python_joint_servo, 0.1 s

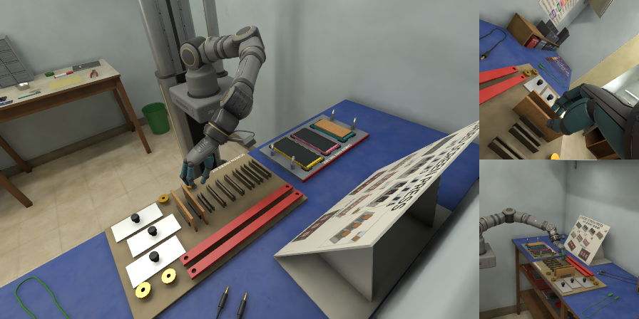R joints 157 -77 106 78 28 44 63, 541 -293 885, 0 -25 -97, 1 -97 25, 15, tips 13 26 105, 20 53 105, 6 53 105. Torso joints 522. Base. Camera 945 -419 1288, -64 41 -64, 60 80 -9
arm.servo_j([2.732, -1.337, 1.844, 1.355, 0.486, 0.764, 1.095])
arm.gripper.move(0.015)
arm.move_thumb(0.013, 0.026, 0.105)
arm.move_index(0.020, 0.053, 0.105)
arm.move_middle(0.006, 0.053, 0.105)
torso.move(0.522)
base.move(0.000, 0.000, 0.000)

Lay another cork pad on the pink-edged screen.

arm.servo_j([2.796, -1.362, 1.859, 1.316, 0.496, 0.729, 1.084])
arm.move_thumb(0.013, 0.025, 0.105)
arm.move_index(0.020, 0.054, 0.105)
arm.move_middle(0.006, 0.052, 0.105)
